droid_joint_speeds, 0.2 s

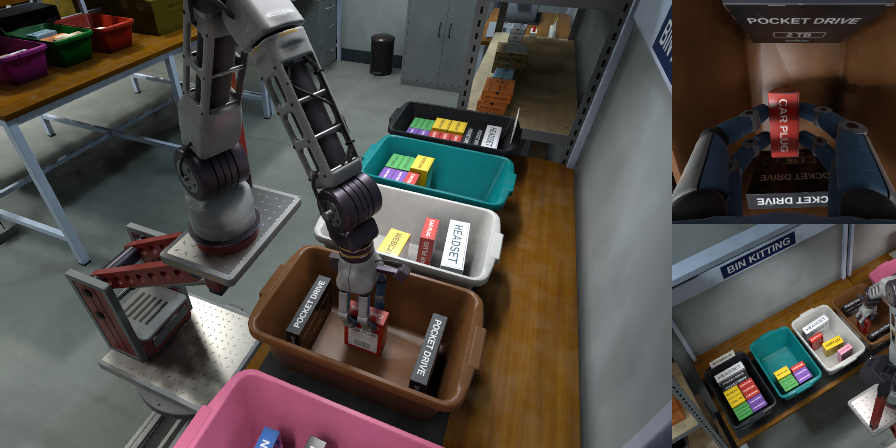R joints 20 17 129 6 26 65, 686 -137 103, 15 0 -99, 0 -100 0, 30, tips 18 -23 147, 18 23 148, -18 24 147, -18 -23 147. Torso joints 448. Base. Camera 836 -613 731, -31 70 -64, 92 40 0

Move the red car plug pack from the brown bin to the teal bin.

[0.00, 0.00, 0.00, 0.00, 0.00, 0.00, 0.89, 0.000, 0.036, -0.009, 0.000, -0.053, -0.017, 0.000, -0.053, -0.018, 0.000, 0.051, -0.018, 0.000, 0.000, 0.000, 0.00]
